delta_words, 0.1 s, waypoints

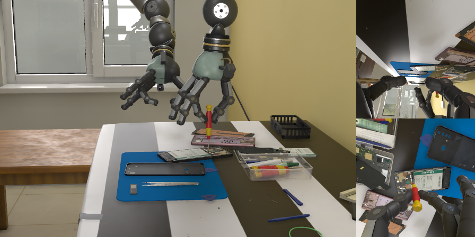R 71 256 1146, -8 100 -1, -92 -8 -38, 5, tips 0 -13 144, 23 78 145, 0 11 146, -23 78 145. L -35 266 1324, 4 70 -71, 100 0 6, 29, tips 0 25 129, 23 -102 129, 0 -22 131, -23 -103 129. Base. Camera 1051, 0 22 97, 100 0 0

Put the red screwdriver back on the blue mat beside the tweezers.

R right 1 up 1 near 2 tipaway 0 close 5t500519491i500500499m500469482r500500500 L away 1 tipaway 0 open 1t500501500i500500500m500500500r500501501 B500499500
